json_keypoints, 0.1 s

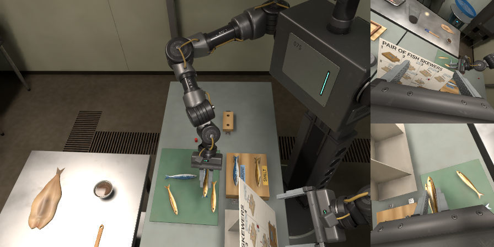R 541 25 131, 33 44 -84, 81 -59 1, 20. L 488 349 415, 60 -47 -64, -42 -87 25, 110. Base. Camera 788 520 1164, -24 -59 -77, -88 46 -8
{"right": {"points": [501.6, -27.3, 231.1, 525.1, 36.7, 130.4, 557.1, 13.3, 130.8]}, "left": {"points": [415.7, 406.3, 492.5, 460.6, 292.7, 431.5, 515.5, 406.1, 399.3]}, "base": [0.0, 0.0, 0.000]}

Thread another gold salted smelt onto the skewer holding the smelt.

{"right": {"points": [444.2, -24.7, 230.4, 467.3, 38.5, 129.4, 496.3, 18.1, 129.5]}, "left": {"points": [415.9, 406.6, 492.4, 460.8, 293.1, 431.4, 515.7, 406.4, 399.3]}, "base": [0.1, 0.0, 0.000]}
